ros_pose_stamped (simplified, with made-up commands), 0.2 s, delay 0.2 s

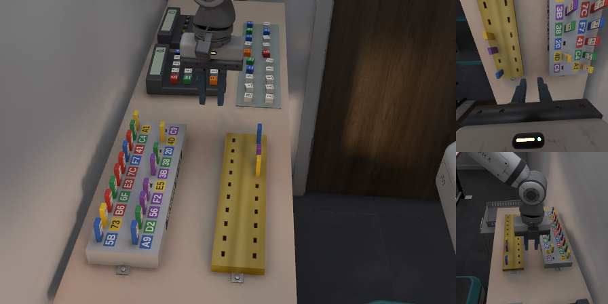R 616 -94 83, 1 0 -100, 100 5 1, 23. Camera 498 773 636, 8 -78 -62, -99 -12 3
pose: {position: {x: 0.6158, y: -0.0939, z: 0.0829}, orientation: {x: 0.689, y: 0.725, z: 0.001, w: 0.003}}
gripper: {position: 0.0229}

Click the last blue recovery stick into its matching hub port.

pose: {position: {x: 0.5346, y: -0.0976, z: 0.0714}, orientation: {x: 0.689, y: 0.725, z: 0.000, w: 0.002}}
gripper: {position: 0.0232}
